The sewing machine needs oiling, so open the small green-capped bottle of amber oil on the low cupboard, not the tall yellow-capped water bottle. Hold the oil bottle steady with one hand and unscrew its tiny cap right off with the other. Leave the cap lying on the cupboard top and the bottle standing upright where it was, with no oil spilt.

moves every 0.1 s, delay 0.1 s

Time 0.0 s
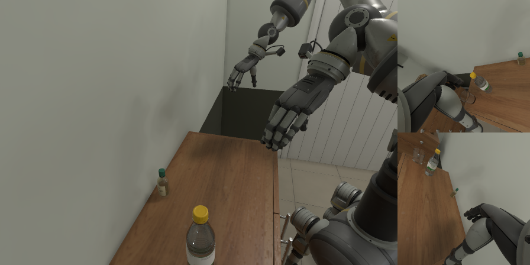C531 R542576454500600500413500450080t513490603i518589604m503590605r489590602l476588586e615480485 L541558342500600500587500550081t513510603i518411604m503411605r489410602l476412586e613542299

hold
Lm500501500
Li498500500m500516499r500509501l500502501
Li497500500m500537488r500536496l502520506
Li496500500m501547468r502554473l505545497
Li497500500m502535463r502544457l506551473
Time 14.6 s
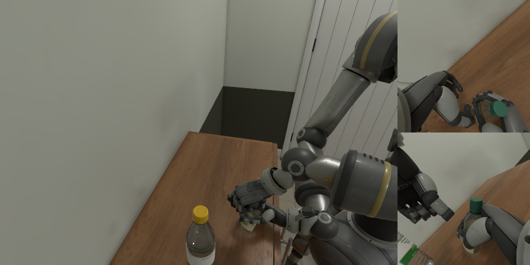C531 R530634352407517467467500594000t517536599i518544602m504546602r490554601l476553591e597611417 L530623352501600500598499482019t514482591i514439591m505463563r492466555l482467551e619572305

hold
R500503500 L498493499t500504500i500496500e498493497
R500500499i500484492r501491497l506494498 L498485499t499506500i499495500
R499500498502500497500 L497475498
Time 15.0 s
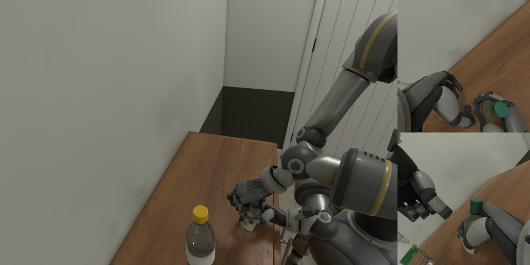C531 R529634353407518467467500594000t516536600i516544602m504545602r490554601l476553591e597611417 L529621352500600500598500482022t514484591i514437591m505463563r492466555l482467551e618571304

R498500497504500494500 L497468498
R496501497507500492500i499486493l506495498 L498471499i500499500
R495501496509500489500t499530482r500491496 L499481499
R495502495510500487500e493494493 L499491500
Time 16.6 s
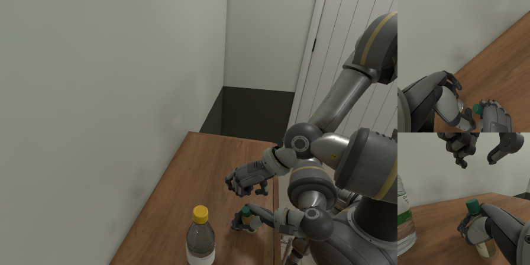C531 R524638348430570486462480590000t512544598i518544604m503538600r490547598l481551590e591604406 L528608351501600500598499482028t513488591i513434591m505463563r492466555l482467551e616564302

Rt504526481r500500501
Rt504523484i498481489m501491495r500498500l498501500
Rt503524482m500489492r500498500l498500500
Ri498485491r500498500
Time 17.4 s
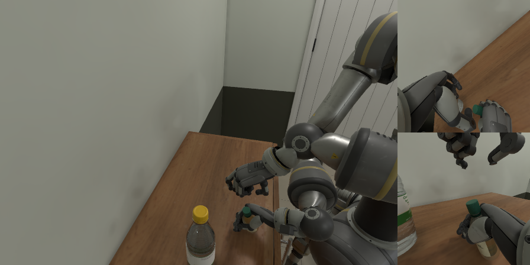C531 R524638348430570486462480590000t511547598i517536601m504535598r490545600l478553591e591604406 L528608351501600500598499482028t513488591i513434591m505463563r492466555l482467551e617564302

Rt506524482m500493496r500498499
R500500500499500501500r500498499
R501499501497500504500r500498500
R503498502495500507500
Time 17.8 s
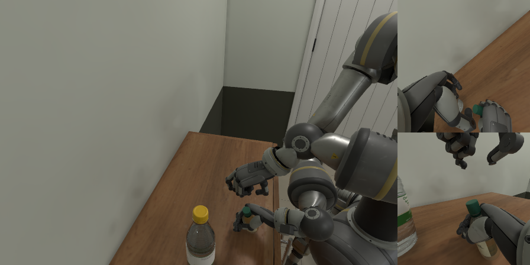C531 R524638348429569485462480590000t511547598i517536601m504535598r490542599l478552591e591605406 L528608351501600500598499482028t513488591i513434591m505463563r492466555l482467551e617564302

R504498502494500509500i498485491
R504498503493500510500r500498500
R504498503492500510500t507524483
R504498503493500510500r500498499
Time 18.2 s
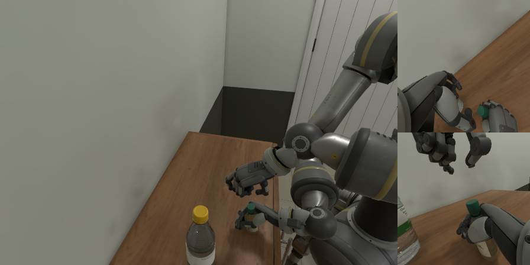C531 R525636349420557479464484592000t511547598i517536601m504535598r490541600l478551591e593607409 L528608351501600500598499482028t513488591i513434591m505463563r492466555l482467551e617564302

R504499503493500510500r501496498
R503499503494501508500
R502500502496501505500t507524482m501492495r500498499l501498500
R501501501498500503500
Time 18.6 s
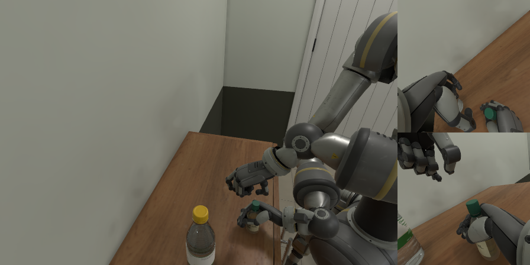C531 R527635350414544475467489594000t511547598i517536601m504535599r491538599l478551591e595609412 L528608351501600500598499482028t513488591i513434591m505463563r492466555l482467551e617564302

Rt508524482i498485491
R500501500m501493496l501498499
hold
hold
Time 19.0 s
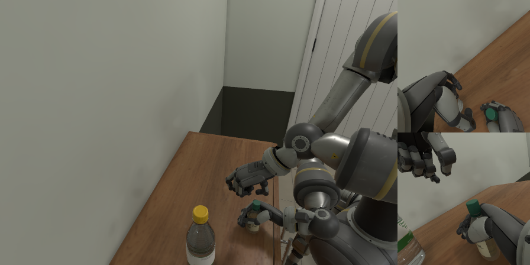C531 R527634350413542474466489594000t511547598i517536601m504535599r490538598l478551591e596609413 L528608351501600500598499482028t513488591i513434591m505463563r492466555l482467551e617564302

Rt504513492i499492496m500497498l501499500
Rt499500500i500499500m500500499l500500501
Rt500499500i500501500m500501500r500501500l500501500
Rl500501500
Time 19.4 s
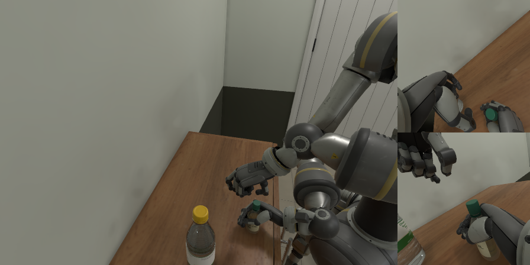C531 R527634350413542474467489594000t511545598i518538603m504534598r490538598l477551591e596609413 L528608351501600500598499482028t513488591i513434591m505463563r492466555l482467551e617564302

Rt500499500i500499499m500502501r500502500l500501500
Ri500500499m500503501r500502500l500502500
Rt500494502i500504500m499508503r499506501l500505500
Rt499481505i501513502m498519506r499512502l501508501
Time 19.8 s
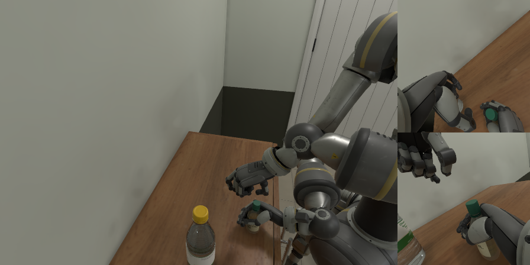C531 R527634350413542474467489594000t512546597i518540602m504535597r490541598l477553591e596609412 L528608351501600500598499482028t513488591i513434591m505463563r492466555l482467551e617564302

Rt500469506i502521503m497528508r499516503l500511501
Rt500458506i501524504m497534509r500516502l500510501
Rt499455504i501520503m498527508r499515502l499513500
Rt500482500i499512501m501512501r500513501l500510500
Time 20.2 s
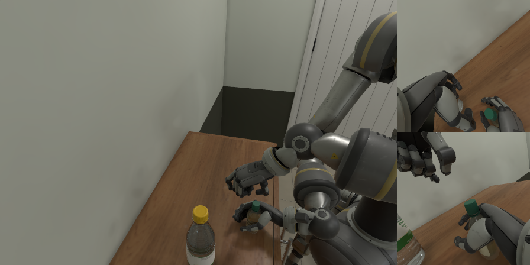C531 R527635350413542474467489594035t512515604i520561605m501564605r489559601l477566592e596609413 L528608351501600500598499482028t513488591i513434591m505463563r492466555l482467551e617564302

Rt500496500i499509500m501505500r501511500l501508499
Rt500503501m501504500r501507500l501504499
Rt500503501i499503500
Ri499500500m501501500
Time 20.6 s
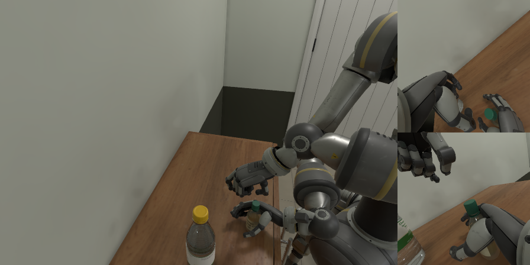C531 R527635350413542474467489594053t512505604i519572606m502571605r490571602l477576591e596609412 L528608351501600500598499482028t513488591i513434591m505463563r492466555l482467551e617564302

Rl500499500
Rt501501501l500498501
hold
R501500501499500501500l500498500
R504501502498500502500
R509501504496500505500
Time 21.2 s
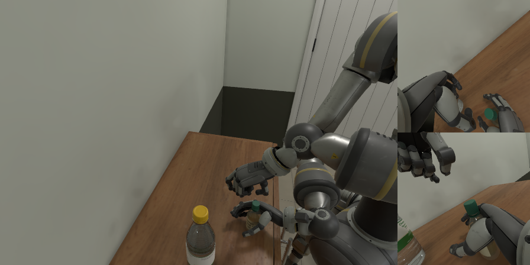C531 R527635350413541474467489594052t513507605i518572606m503572605r490572602l477574592e596609413 L528608351501600500598499482028t513488591i513434591m505463563r492466555l482467551e617564302

R515500506493500508500
R518500507491499509500e507506514 L503502501
R518501508491499509500e506505514 L508506502
R515501507492500508500 L513510503
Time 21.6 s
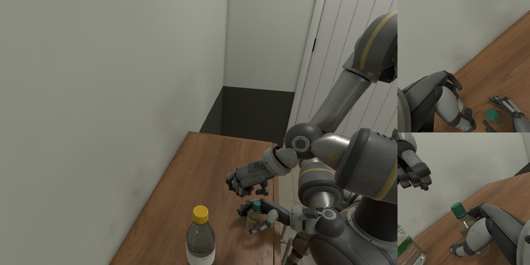C531 R533634352409529469467495594052t513507605i518572606m503572605r490572602l477573591e599612417 L529608351501600500598499482028t513488591i513434591m505463563r492466555l482467551e617565302

R511501504494500506500 L517513504
R506500502497500504500 L518514504
L515512504
L509508503e505502495
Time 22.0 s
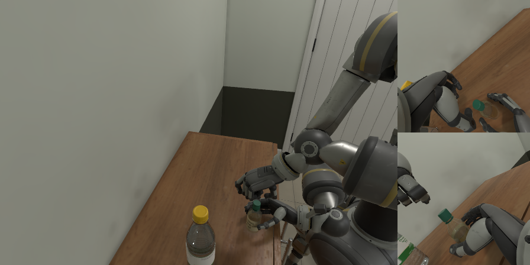C531 R538634354407518467467500594052t513507605i518572606m503572605r490572602l477573591e601613420 L536613353500600500598499482028t513488591i513434591m505463563r492466555l482467551e621569299

L504503502
hold
L500500500500500500500
hold
R501500500t500502500i500498500m500496500r500497500l500496500 L500502499t501496499i500503500
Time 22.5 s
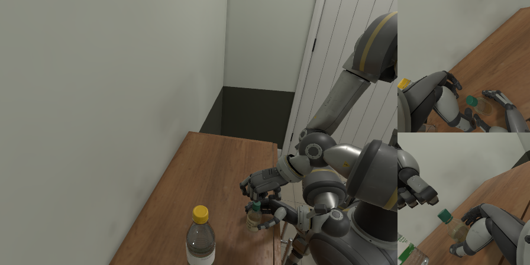C531 R538634354407518467467500594052t513507605i518572606m503572605r490572602l477573591e601613420 L538615354500600500598500482028t513488591i513434591m505463563r492466555l482467551e622569298

Rt500504500i500496500m500495500r500495500l500494500 L499506499t501494499i500505500
R502500500m500495500r500495500l500494500 L497509499t501495500
Rt500504500i500496500m500495500r500495500l500494500 L496512500t500499500i500501500m500500499l501500499
Rt500504500i500495500m500495500r500495500l500494500 L497513500t500498500i501503499m500500498r500500499l501500498
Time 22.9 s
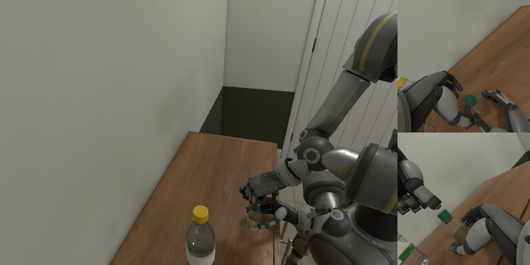C531 R538634354407518467467500594044t513511605i518568606m503567605r490567602l477567591e602613420 L537618353500600500598500482020t514483590i514438591m505463563r492466555l482467551e622570299

Rt500504500i500494500m500495500r500495500l500495500 L499512500t500501500i500501500m500500499r500500501l501500500
Rt500504500i500494500m500495500r500495500l500495500 L500509500r500500501
Rt500505500i500493500m500495500r500495500l500495500 L500507500t500498500i500504500r500500499l500500499
Rt500501500i500498500m500499500r500494500 L500504500t500499500i500500501m500500501r500500501l499500500
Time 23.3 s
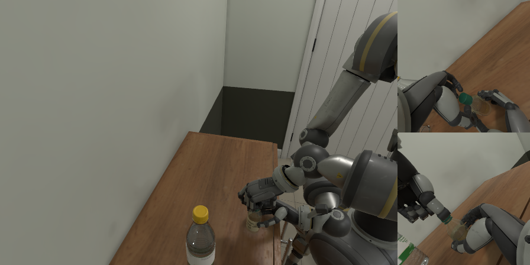C531 R538634354407518467467500594035t513514605i518562606m503561606r490561602l477560592e602613420 L537623353500600500598500482020t514484590i514439591m505463562r492466556l483467550e622573300

Rt500507499i500497499m500499499r500495500 Li500499500r500500501
Rt500513498i499495499m500498499r500498499 Lr500500501l500500501
Rt501517497i499493498m500497499r500498499 Li500499500
Rt500515497
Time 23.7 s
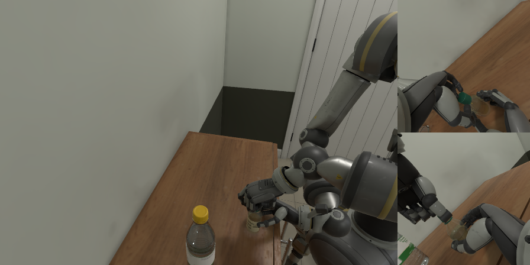C531 R538634354407518467467500594033t513515605i518561606m503561605r489559602l477558592e602613420 L537624353500600500598500482019t514482590i514439591m505463562r492466556l482467550e622573300

Rt500507499i500496499m500498499r500498500
Rt500499500i501500500m501500500r500499500
Rt500498500m500501500r500500501l500501500
Ri500501500m500501500r500501500
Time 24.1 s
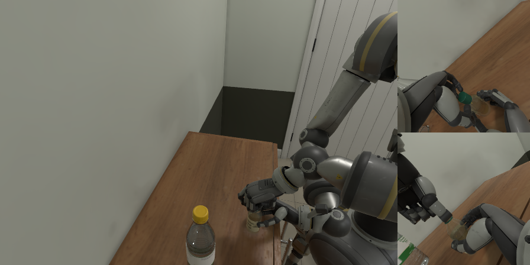C531 R538634354407518467467500594035t513514605i518561605m504561605r489559603l477558592e602613420 L537624353500600500598500482019t514482590i514439592m505463562r492466556l482467550e622573300

Rt500499500i500501500m500502500r500501500l500502500
Rt500499500i500502500m500502500r500502500l500502500
Rt500496500i500504500m500504500r500504500l500504500
Rt500497500i500503500
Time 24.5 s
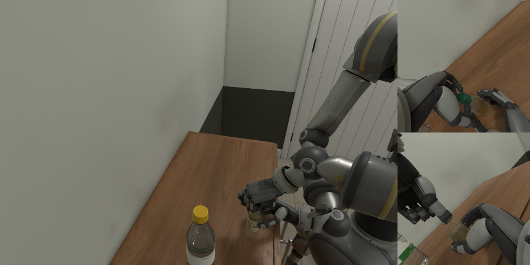C531 R538634354407518467467500594038t513512605i518563606m504563605r489561603l477560592e602613420 L537624353500600500598500482019t514482590i514439592m505463562r492466556l482467550e622573300

Rt500499500i500503500r500504499l500505500
Rt500502500r500504499l500507500
R499500500
R498500499r500501500l500503500
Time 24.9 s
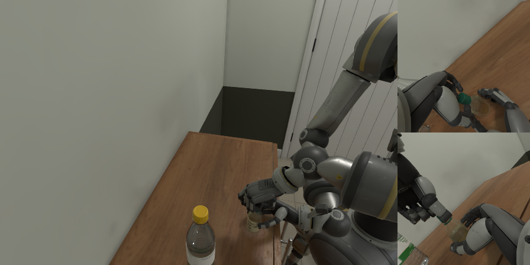C531 R538634354407518467467500594043t513511605i518566606m503566605r489566602l477567592e602613420 L537624353500600500598500482019t514482590i514439592m505463563r492466556l482467550e622573300

Rt499504500i500496500m500497500r500495500l500495500
Rt499506500i500495500m500495500
Ri500494500m500495500r500495500l500495500
Rt500500499i500494500m500495500r500495500l500495500
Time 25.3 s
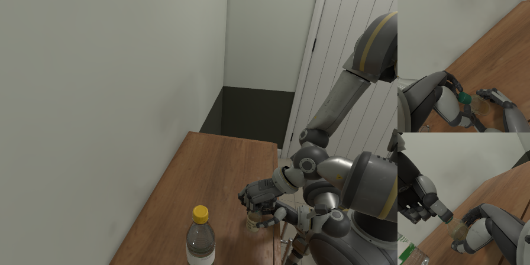C531 R538634354407518467467500594035t513515605i518563606m503563605r489562602l477563592e601613420 L537624353500600500598500482019t514482590i514439592m505463563r492466556l482467550e622573300

Rt500502500i500499500m500499500r500494500l500495500
Rt501509498i500497499
Rt501516498i499496499m500499500r500499500
Rt501517497i499494499m500497499r501498499
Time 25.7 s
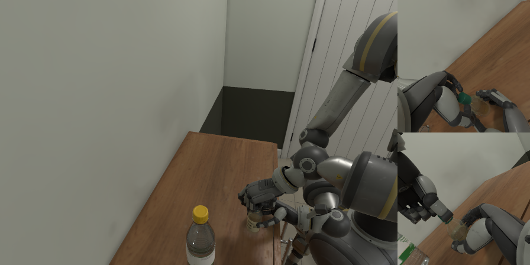C531 R538634354407518467467500594034t513515605i518561605m503561605r489559603l477558592e601613420 L537624353500600500598500482019t514482590i514439592m505463562r492466556l482467550e622573300

hold
Ri500492498m500495498l500499500
hold
Rt499514497r500498499
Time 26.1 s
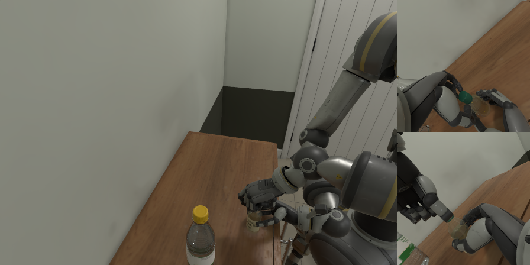C531 R538634354407518467467500594032t514516605i518561605m503561605r490560602l477558592e602613420 L537624353500600500598500482019t514482590i514439592m505463563r492466556l482467550e622573300

hold
R500501499t500521495i500489498m500494499
R500502498t500525493i500487497m500493498r500497500
hold
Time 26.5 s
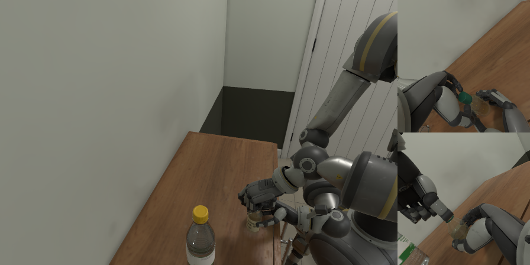C531 R538634354407518467467500594032t513517605i518561605m503561605r489560602l477557592e602613420 L537624353500600500598500482019t514482590i514439592m505463563r492466556l482467550e622573300

R500503499i499487497m500492498l500499500
R500503500
hold
hold
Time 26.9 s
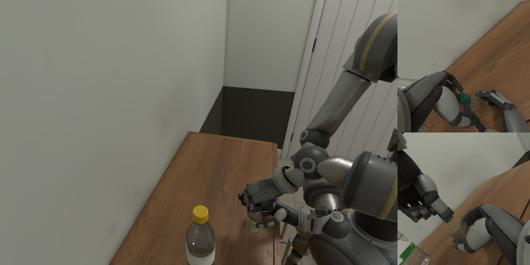C531 R538634354407517467467500594031t513517605i518561605m503561605r489561602l476556592e602613419 L537624353500600500598500482019t514482590i514439592m505463563r492466556l482467550e622573300

L500500499
Lt500499500i500502500
L500500499t501495500i501505500
L500500499
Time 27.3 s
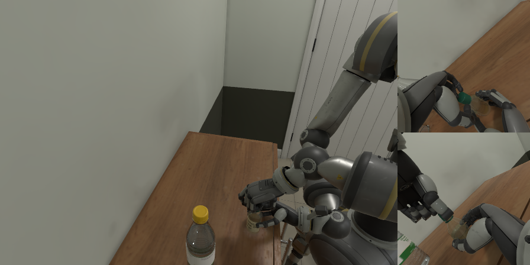C531 R538634354407517467467500594031t513517605i518561605m503561605r489561602l476556592e602613419 L537624353500600500598500482018t514482590i514440592m505463563r492466556l482467550e622573300

Li501505500
Lt500498500i500505500
Li500505500
Lt500498500i500505500
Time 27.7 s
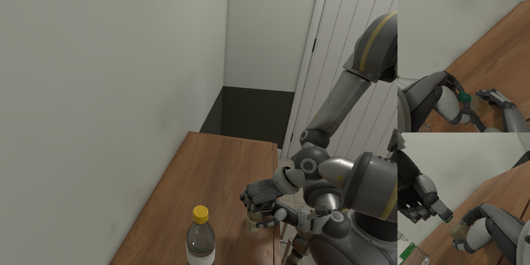C531 R538634354407517467467500594031t513517605i518561605m503561605r489560602l476556592e602613419 L537624353500600500598500482010t514477590i515446592m505463563r492466556l482467550e622573300

Lt500497500i500500499
Lt500499499i500502498r500500499
Lt500496498i501506497m500500498r500500498l500500498
Lt501493497i502509496m500500497r500500497l501500498
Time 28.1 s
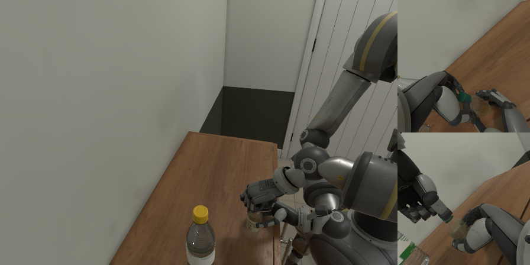C531 R538634354407517467467500594031t513517605i518561605m503561605r489560602l476556592e602613419 L537624353500600500598500482009t514476590i515447591m505463562r492466555l482467550e622573300

Rr500495499
Lt501492497i502509497m500500497r500500498l501500498
Lr500500498
R500503500 Lm500500497r500500498l500500498
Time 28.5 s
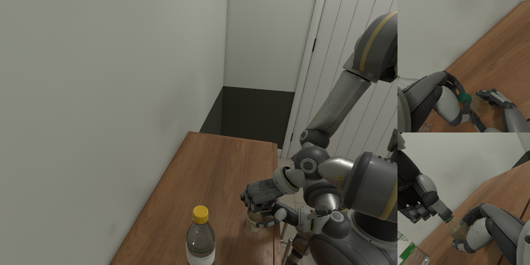C531 R538634354407517467467500594031t513517605i518560605m503561605r489560602l476556592e602613419 L537623353500600500598500482008t515476590i516448592m505463559r492466553l483467548e622573300

Lr500500498l500500498
hold
Lm500500498r500500498l500500498
R500501500
R500500500t500519496i499490498m500494499r500497499
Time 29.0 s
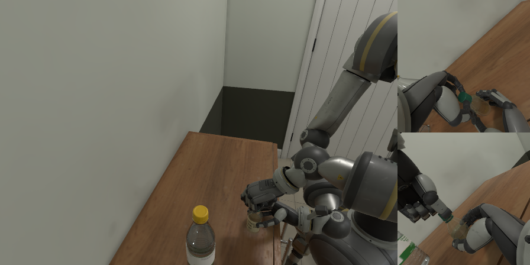C531 R538634354407517467467500594031t513517605i518560605m503561605r489560602l476556592e602613419 L537623353500600500598500482007t515476590i516448592m505463556r492466550l482467545e622573300

R500500500t500506499i500497500m500498500r500499500 Lm500500498r500499498l500499499
Rt500499500i501500500m500501500r500501500
Ri500501500l500501500
Rm500501500r500501500l500502500
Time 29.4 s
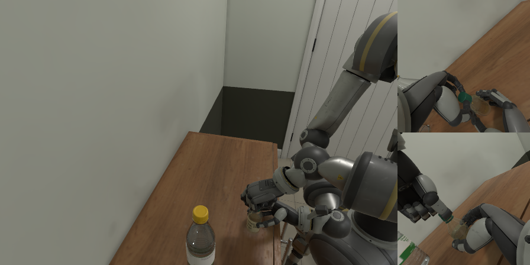C531 R538634354407518467467500594033t513516605i518561606m503562606r489561602l476556592e602613419 L537623353500600500598500482008t515476590i516448592m505463554r492466548l482466544e622573300

Rt500499500i500501500m500501500r500501500
Rt500497500i500503500m500503500r500503500l500504500 Lm500499499r499499499l500499499
Rt500494500i500506500m500506500r500506500l500508500
Rt500496500i500504500m500504500l501509500
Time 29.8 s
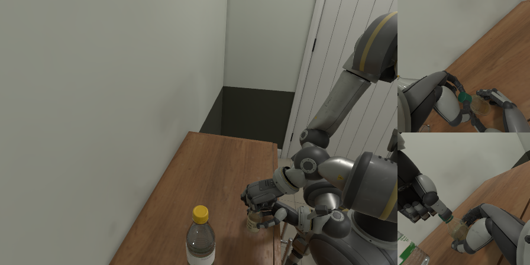C531 R538634354407518467467500594037t513514605i518563606m503564606r489563602l476559592e602613419 L537623353500600500598500482008t515476590i516448592m505463553r492465548l482466543e622573300

Rt500498500l501508500
Ri499500500l500505500
R501500501t500501500
Rl500501500
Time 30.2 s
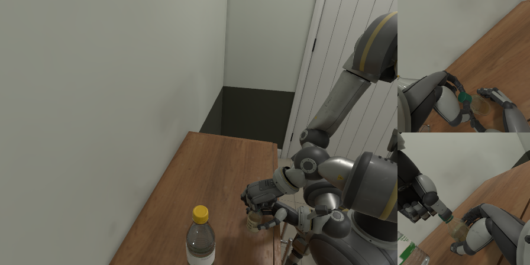C531 R538634354407518467467500594045t513510605i518567606m503568606r489568602l477569592e602613419 L537623353500600500598500482008t515476590i516448592m505462552r491465547l482465543e622573300

hold
Rt500502500i500498500m500498500r501498500l500499500
Rt500505500i500495500m500495500r501495500l500495500
Rt500505500i500495500m500495500
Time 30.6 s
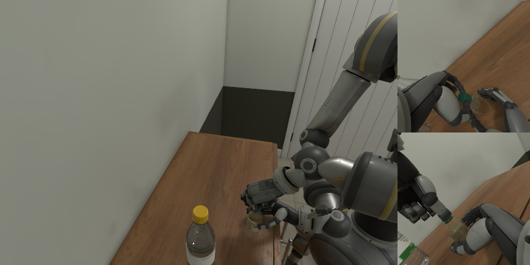C531 R538634354407518467467500594043t513511605i517567606m503567606r489567602l477570592e602613420 L537623353500600500598500482008t515476590i516448592m505462552r491465547l482465543e622573300

Rt500505500i500494500m500494500r500495500l500496500
R501500500t500500499i500494500m500494500r500495500l500495500
Rt500499500i500498500m500494500r500495500
Rt500509499i500495499m500498499r500494500l500493500
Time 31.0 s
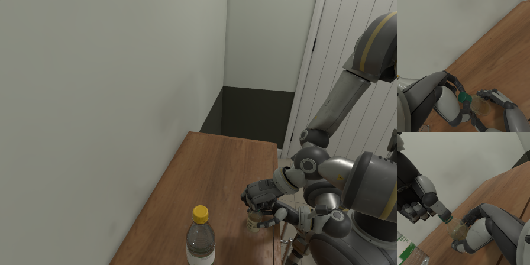C531 R538634354407518467467500594035t513514605i517562606m503562606r490561602l477564592e602613420 L537623353500600500598500482008t515476590i516448592m505462552r491465547l482465543e622573300

Rt501520496i500491497m500498498r500496500
R500501499t502527493i500487497m500496498r500497499
R500502500i500488497m500495498r500496499
R500503500t501525493i500486496m501493498l500499500
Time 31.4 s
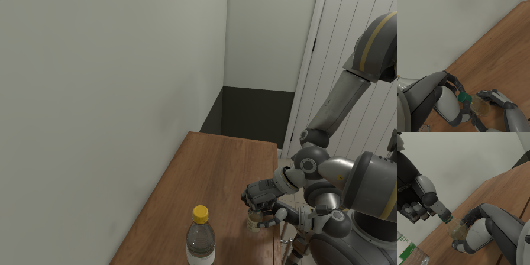C531 R538634354407518467467500594032t513516604i518560605m503561605r490559603l477557592e602613419 L537623353500600500598500482008t515476590i516448592m505462552r491465547l482465543e622573300

Ri499486496
hold
Rr500495499
hold
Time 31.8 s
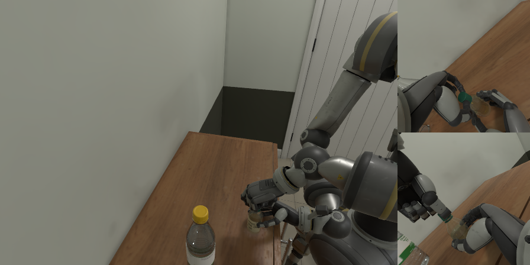C531 R538635354407517467467500594031t514516605i518560605m504561605r490559603l476556592e602613419 L537623353500600500598500482008t515476590i516448592m505462552r491465547l482465543e622573300

Rt501530490i499483495m500491498 Lt502489495i501512493m500500501r500499500
R500503501t504545478i499474491m500487496r501492498 Lt503480488i503520486m500500502r500500501l501500501
R500504501t506551469i499470487m500484494r501491497 Lt505471480i506526477m500500501
R501505501t506552468i500468486m500483494 Lt505471479
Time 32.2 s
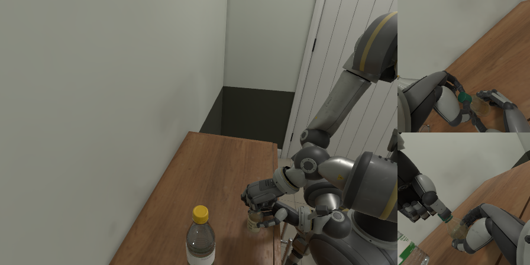C531 R538635354407517467467500594031t514517604i517560605m504560605r490559602l476556592e602613419 L537623353500600500598500482008t515476590i515448592m505462553r491464547l482465543e622573300

R501505500l500498500 Lt505470478i507528476m500500499r500499499
Rm500482494 Ll500500499
R501505501
hold
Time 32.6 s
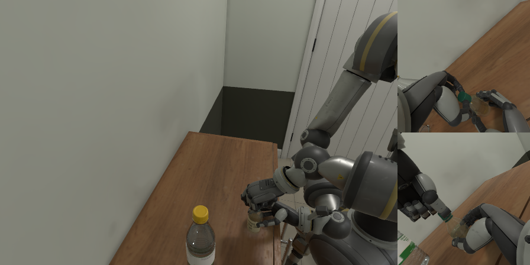C531 R538635354407517467467499594030t515518604i517560605m503560605r490559602l476555592e602613419 L537623353500600500598500482007t515474590i515447592m505462553r491464547l482465543e622573300

R501505501499500499500
hold
hold
L499501498500496500500
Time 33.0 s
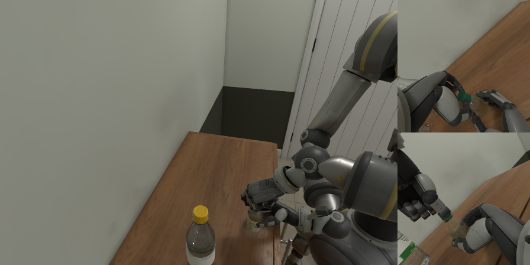C531 R538635354407517467467500594030t515518604i517560605m503560605r490559602l476554592e602613419 L537623353500600500598500482007t515474590i515447592m505462553r491464547l482465543e622573300

L499501498500492500500
L498501498500490500500
L498501498500490500500
L499501498500490500500i507529475
